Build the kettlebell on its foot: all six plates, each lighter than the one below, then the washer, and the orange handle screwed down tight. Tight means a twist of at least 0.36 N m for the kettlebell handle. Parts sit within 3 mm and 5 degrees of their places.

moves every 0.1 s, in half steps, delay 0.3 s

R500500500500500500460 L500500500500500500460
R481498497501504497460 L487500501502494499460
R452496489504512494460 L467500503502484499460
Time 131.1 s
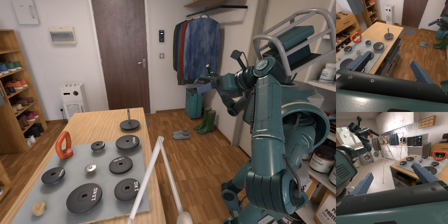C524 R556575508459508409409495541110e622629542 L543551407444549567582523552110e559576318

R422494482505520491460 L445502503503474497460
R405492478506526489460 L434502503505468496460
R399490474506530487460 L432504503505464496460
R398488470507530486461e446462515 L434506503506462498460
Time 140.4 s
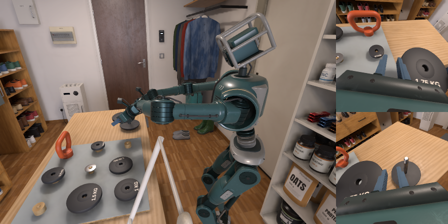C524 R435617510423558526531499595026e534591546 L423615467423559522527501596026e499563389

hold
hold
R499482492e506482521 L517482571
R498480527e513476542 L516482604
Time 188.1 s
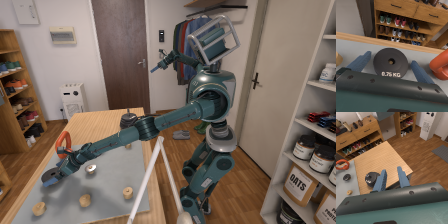C524 R467567577419557510512500599030e562563621 L367646396415550487485500599110e482585395

hold
hold
hold
hold
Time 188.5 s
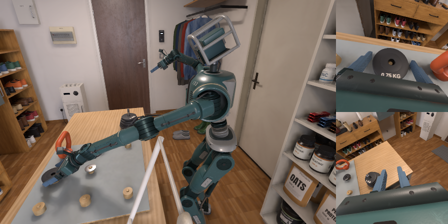C524 R467567577419557510512500599030e562563621 L367646396415550487485500599096e482586396

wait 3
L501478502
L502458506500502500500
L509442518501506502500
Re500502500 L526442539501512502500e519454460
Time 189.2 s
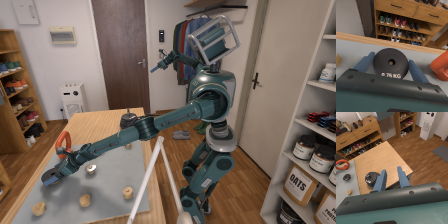C524 R467567577419557510512500599030e562563621 L367646396415550487485500599092e482585396

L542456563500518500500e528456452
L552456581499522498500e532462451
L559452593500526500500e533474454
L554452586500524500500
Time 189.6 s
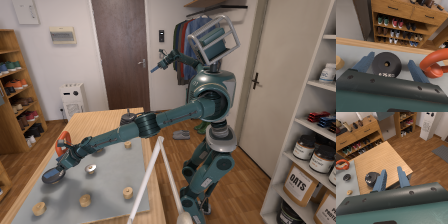C524 R467567577419557510512500599030e562563621 L371635402414550492491500600093e486576388

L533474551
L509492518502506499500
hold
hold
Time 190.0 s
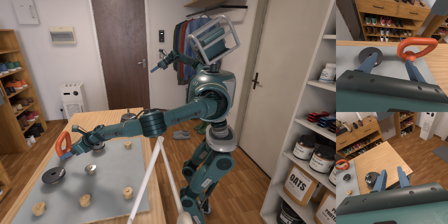C524 R467567577419557510512500599030e562563621 L383626419414550506507501600078e491571381

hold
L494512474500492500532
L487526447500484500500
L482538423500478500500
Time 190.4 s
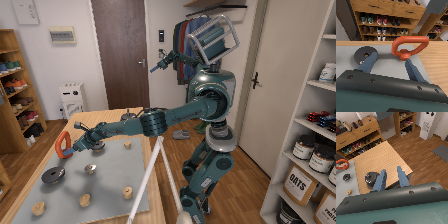C524 R467567577419557510512500599030e562563621 L383626419414550507509500600078e491571380

L481540415500476500500e496524506
L485536424498478501500e491520510
L488526442498482501500
L494516468
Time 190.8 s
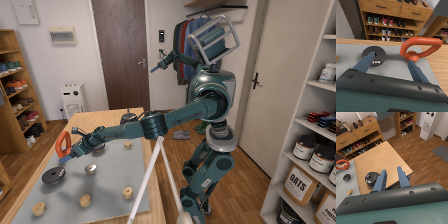C524 R467567577419557510512500599030e562563621 L380631408414550497497500600101e491576381

L497504488500496500500
L499500498
hold
L498502501
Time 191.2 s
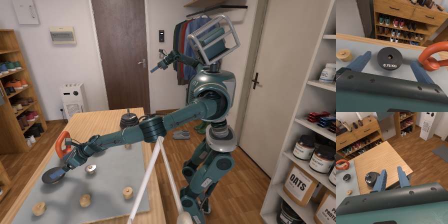C524 R467567577419557510512500599030e562563621 L377636398414550488487500599110e490578382

L487514499
L475526497
L469534497
L466534496
L468532496
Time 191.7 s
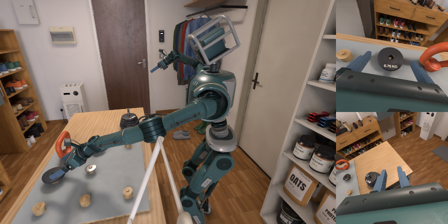C524 R467567577419557510512500599030e562563621 L376637398414550488486500599110e489579383

L473528496
L482516499
L493504499
hold
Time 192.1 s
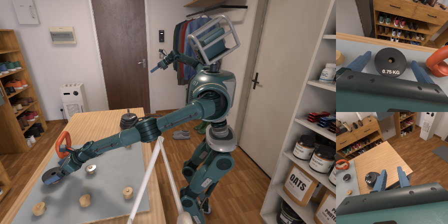C524 R467567577419557510512500599030e562563621 L369644397414550488486500599110e484585392

L502498499500498500468
L500500500
hold
hold
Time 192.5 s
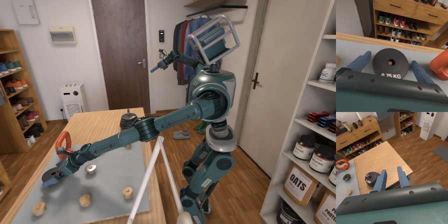C524 R467567577419557510512500599030e562563621 L367646397414550488486500599110e482587396

hold
hold
hold
hold
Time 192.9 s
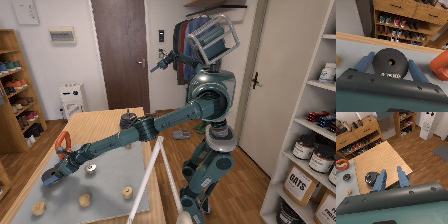C524 R467567577419557510512500599030e562563621 L367646396414550487485500599092e482587396

L501480502
L502460506500502500500
L511442522501506502500e513456467
L527440541501512502500e522450457
L543442565501518502500e529452450
L552442581501522502500
L557442594501526502500
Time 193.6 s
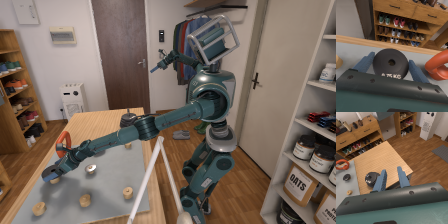C524 R467567577419557510512500599030e562563621 L368641398415551489487500599092e483582392

L558440595501526502500
L558440595501526502500e521464477
L559440595501528502500e517464483
L558442595501528502500e514466488
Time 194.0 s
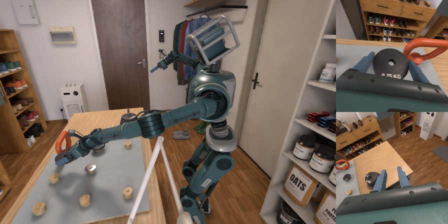C524 R467567577419557510512500599030e562563621 L380629416414550504504500600092e491572381

L557446600501528502500e509472494
L553450606501530502500e500474504
L548454610503532501500e494476511
L542462615503536501500e484474524
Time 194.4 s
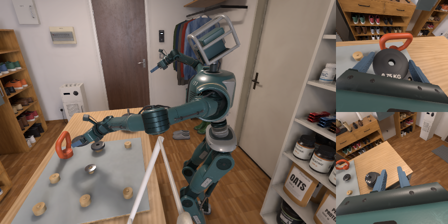C524 R467567577419557510512500599030e562563621 L393618435416550520523500597092e494565378

L537470619501536502500e477474533
L531478621501538502500e468478545
L528486624500538500500e464478555
L522490620501538502500e462472567
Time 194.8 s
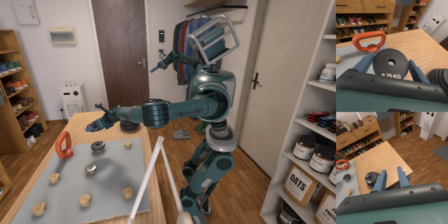C524 R467567577419557510512500599030e562563621 L403611457423550539545500589092e491560382

L520492619501538502500
L517494601501534502500
L512492579501526502500
L508494542500514500500
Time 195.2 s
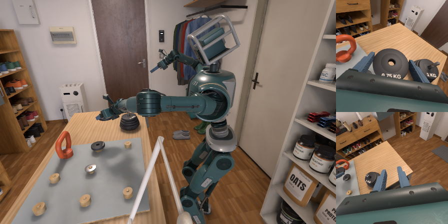C524 R467567577419557510512500599030e562563621 L409610483437550559568500573092e483554396

L503494514
hold
L501496497503500501500
hold
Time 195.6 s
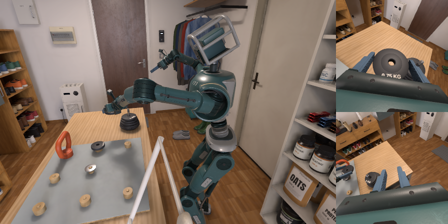C524 R467567578419557510512500599030e562563621 L411609497447551568579500562092e481549405

hold
hold
hold
hold
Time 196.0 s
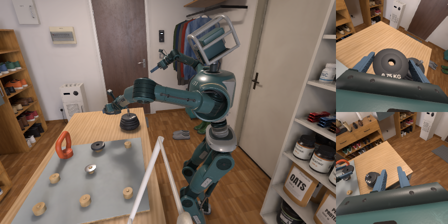C524 R467567577419557510512500599030e562563621 L411609497447550568579500562092e481550405

L502494499
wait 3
L512498523
L526498548e487526512
L539500571
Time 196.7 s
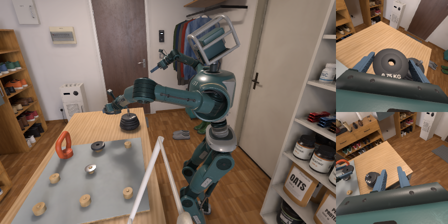C524 R467567577419557510512500599030e562563621 L411609497447550568579500562092e481550405

L543500580
L545502585e478534543
L544502584
L541502576
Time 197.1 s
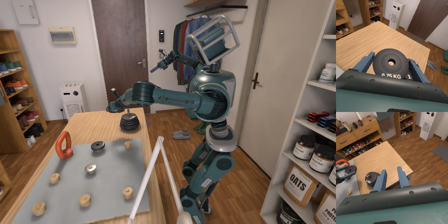C524 R467567577419557510512500599030e562563621 L416610507446550568578500562092e478556408

L533506562
L523514540
L516526524e493524525
L508530510e496526510
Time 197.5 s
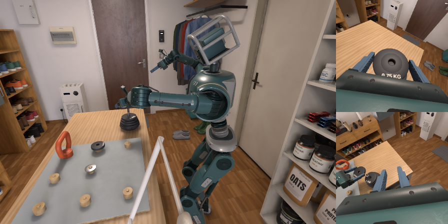C524 R467567578419557510512500599030e562563621 L424611522446550568579500562092e475561416

L503530503e497526503
L501532497
L502536499
L504552499
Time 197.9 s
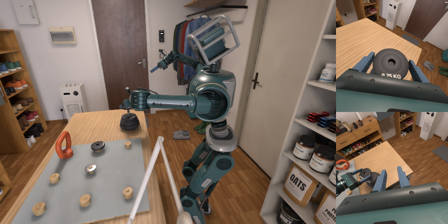C524 R467567577419557510512500599030e562563621 L427616529447550568579500562092e473566421

L501556502500500500500
L503548501
L503530501e500524506
L503514501
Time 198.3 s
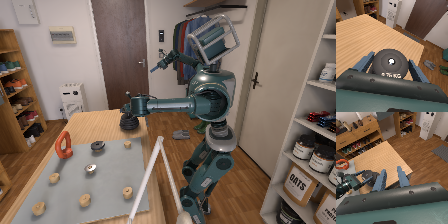C524 R467567577419557510512500599030e562563621 L427626528447550568579500562092e473577421

hold
hold
hold
L503506501499500498517
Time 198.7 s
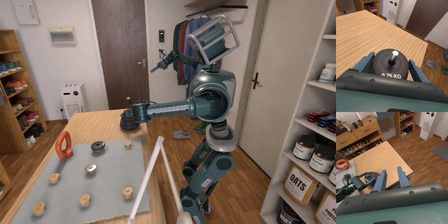C524 R467567577419557510512500599030e562563621 L427631528446549568578500562092e473580421

hold
hold
hold
L499502498
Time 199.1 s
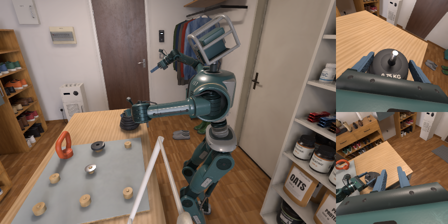C524 R467567577419557510512500599030e562563621 L428632529446549568579500562099e473580421

hold
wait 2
L517484478
L531466460500500500489
L532444457
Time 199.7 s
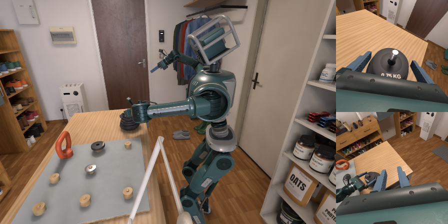C524 R467567577419557510512500599030e562563621 L427632529446550568578500562109e473580422

Re500500500 L523430465e508440460
L502428456499496498500
L482442438497488497500
L468476414497482497500e520472449
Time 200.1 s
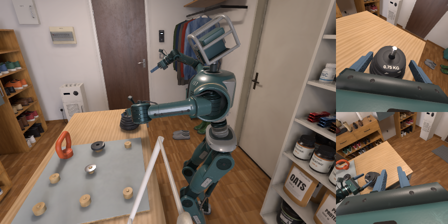C524 R467567577419557510512500599030e562563621 L432626522446550568578500562098e474576414

L461510402499478496500e523498444
L457534392499476496500e526516436
L460540393497478497500e528520439
L460542393497478497500e527522448
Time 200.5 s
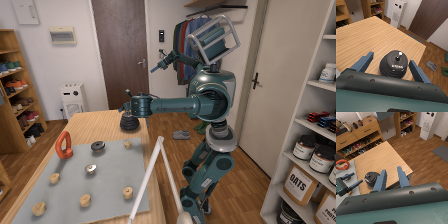C524 R467567577419557510512500599030e562563621 L429615507441552562572500569098e479566401

L460544395497476497500e525522455
L460544393497476497500e529518454
L461544393497478497500e526520462
L461542393497478497500e526518464
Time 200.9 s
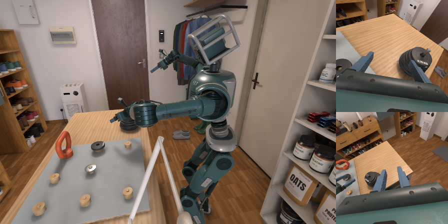C524 R467567577419557510512500599030e562563621 L420623485433554551560499580098e484570390

L462538399499478496500e523514471
L469536411499480496500e519512477
L474528429497484499500e515512483
L486516460e506506493
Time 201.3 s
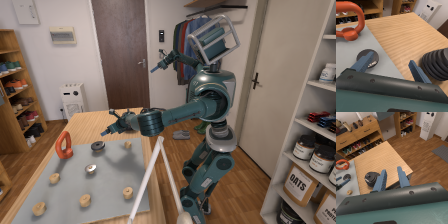C524 R467567577419557510512500599030e562563621 L411632463427556538546500589098e490574382

L495506487500496500500
hold
hold
L487512505499498498500
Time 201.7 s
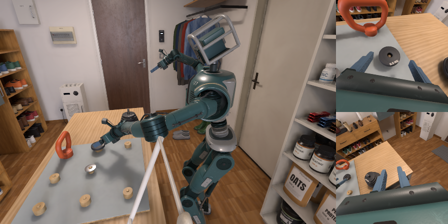C524 R467567577419557510512500599030e562563621 L407637451424557531538500592098e491575380

L473524509499494498500
L466532511499492496500
L468532511499492496500
L470528510499492496500
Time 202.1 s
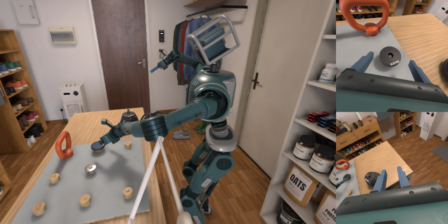C524 R467567577419557510512500599030e562563621 L405639451424558530536500593098e489577383

L473526509499492498500
L483516505
L494506502
hold
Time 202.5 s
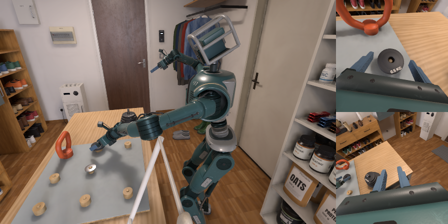C524 R467567577419557510512500599030e562563621 L399644454424560525531500595098e485579388

L501498502498500501463
hold
L500500500
hold
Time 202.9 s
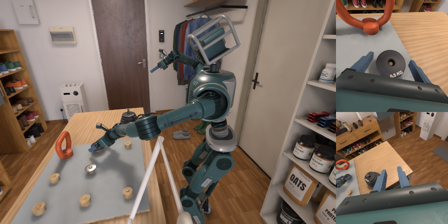C524 R467567577419557510512500599030e562563621 L396646454424560524529500596098e484581391

hold
hold
hold
hold
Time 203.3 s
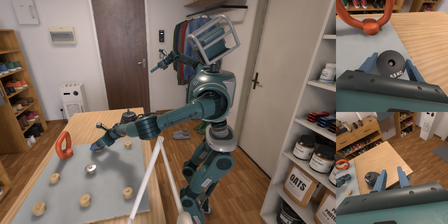C524 R467567577419557510512500599030e562563621 L396646454423560523529501596076e484581391

L501482502
L501462504502502499500e501468493
L507444517500504500500
L517444532500506500500
L527442556501512502500
L535442572501518502500e494466511
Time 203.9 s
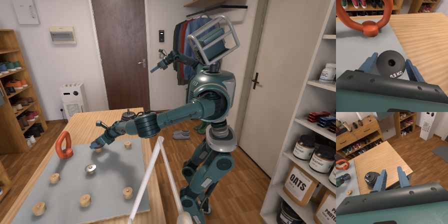C524 R467567577419557510512500599030e562564621 L397641455424561524531500595076e484576390

L542438584500520500500e491462516
L543438586500520500500e488462524
L543440586501518502500e489464526
L543440586501518502500e490462528
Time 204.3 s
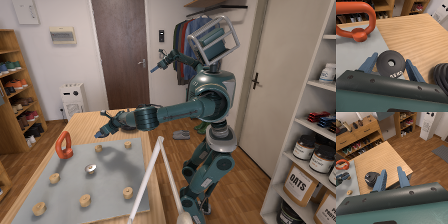C524 R467567577419557510512500599030e562563621 L404629469427561532541500591076e483569392

L544438584502520499500e490464530
L543438582502520499500e491464532
L536450569500516500500e493466531
L528462553500512500500e494472528
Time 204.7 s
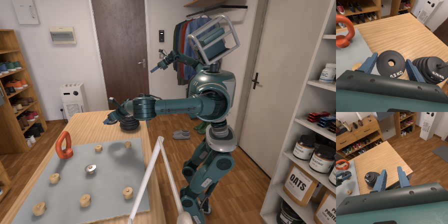C524 R467567577419557510512500599030e562563621 L414617487432561542553500585076e481562398

L516478528
L506488510
hold
L500496500501502502500
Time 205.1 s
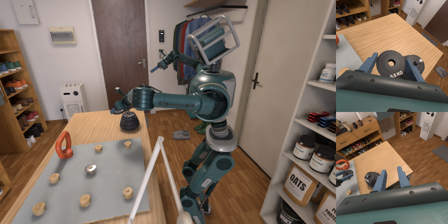C524 R467567578419557510512500599030e562563621 L420609498437561548560500580076e479556403

hold
hold
L507500527
L512502558
L521504586e477504572
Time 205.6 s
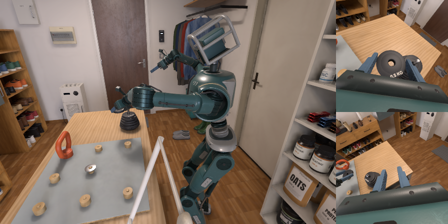C524 R467567577419557510512500599030e562563621 L420609498437560548561500579076e479556403

L523504596e478504584
L523504594e482504585
L520506582
L517516558
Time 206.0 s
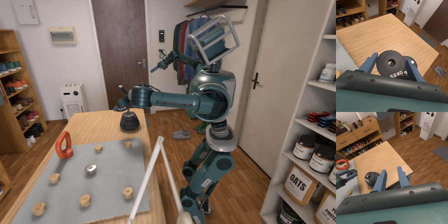C524 R467567577419557510512500599030e562563621 L423610511437561548561501579076e475557416

L510526535
L504532516
L503534503
L504540499e497522503
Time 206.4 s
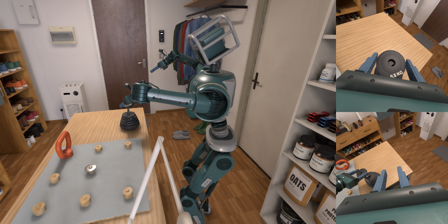C524 R467567578419557510512500599030e562563621 L427613526436561548561501580076e473561428

L502544499e497528503
L502544499e497530508
L499534498e498526505
L502518499e499514503
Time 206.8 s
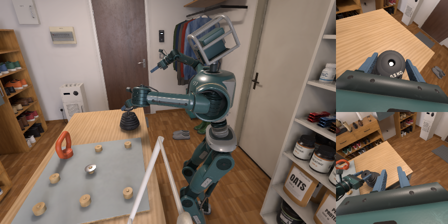C524 R467567577419557510512500599030e562563621 L427621527436560548561500579076e473566430

L502506499e500504500
Le500498500
hold
L502500499500500500517
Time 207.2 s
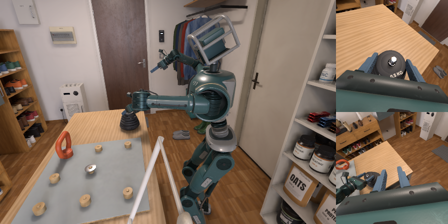C524 R467567578419557510512500599030e562563621 L427628527436560548561500580076e472570430

hold
hold
hold
hold
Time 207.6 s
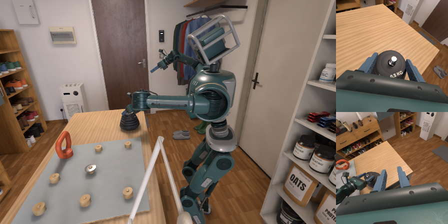C524 R467567577419557510512500599030e562563621 L427628527436560548561500579082e472570430

hold
L500500500
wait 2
L520484486
L540468471500500500481
L543444468e506460461
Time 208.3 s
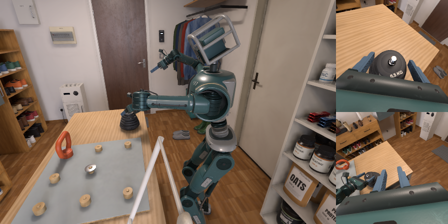C524 R467567577419557510512500599030e562563621 L427628527436560548561500580093e472570430

L530434468500498500500e509448464
L509442447499494498500e513454452
L493462419499488498500e516472433
L483490397499484498500e520488421
